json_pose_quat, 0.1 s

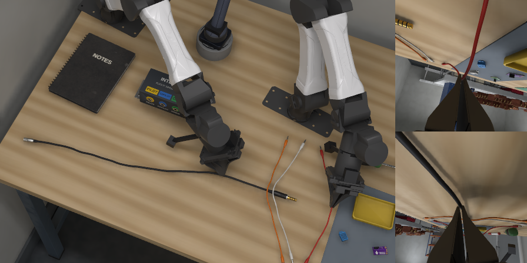R 336 209 26, 3 65 -76, -95 -22 -23, 4. L 281 483 59, 71 23 -67, -37 93 -6, 3. Camera 971 420 1492, -42 -19 -89, -50 86 5
{"right": {"position": [0.336, 0.209, 0.026], "rotation": [0.291, -0.757, 0.554, 0.191], "gripper": 0.004}, "left": {"position": [0.281, 0.483, 0.059], "rotation": [0.404, -0.183, 0.895, 0.048], "gripper": 0.003}}

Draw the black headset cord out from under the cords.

{"right": {"position": [0.334, 0.210, 0.036], "rotation": [0.287, -0.754, 0.557, 0.197], "gripper": 0.002}, "left": {"rotation": [0.404, -0.183, 0.895, 0.049], "gripper": 0.001}}
